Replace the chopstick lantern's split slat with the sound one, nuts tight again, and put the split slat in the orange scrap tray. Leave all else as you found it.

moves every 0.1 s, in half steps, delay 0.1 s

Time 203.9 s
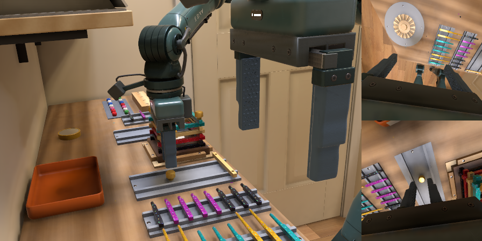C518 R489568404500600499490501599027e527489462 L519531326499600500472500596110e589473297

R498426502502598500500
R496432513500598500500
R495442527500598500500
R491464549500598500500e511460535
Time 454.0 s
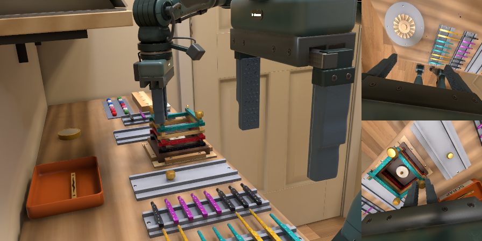C518 R485557428500600500473500404017e530493486 L519531326499600500472500596110e589473297

R500500500500624500500
R500500500500622500500e500492498
R500500500500624500500
R500500500500626500500
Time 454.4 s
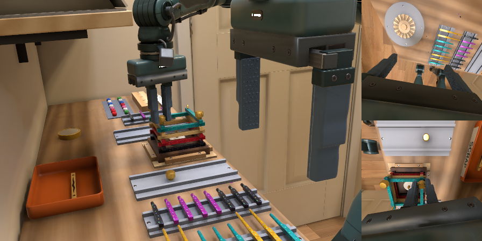C518 R485557428500600500408500461017e530493486 L519531326499600500472500596110e589473297

R500500500500626500500
R500500500500624500500
R500500500500624500500
R500500500500622500500e500492498
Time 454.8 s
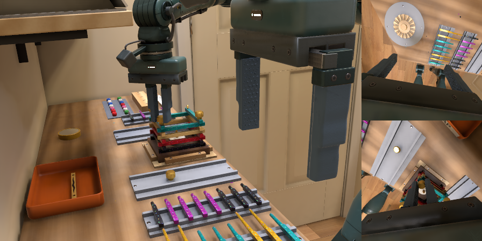C518 R485557428500600500413500549017e530492486 L519531326499600500472500596110e589473297

R500500500500624500500
R500500500500624500500
R500500500500624500500
R500500500500624500500
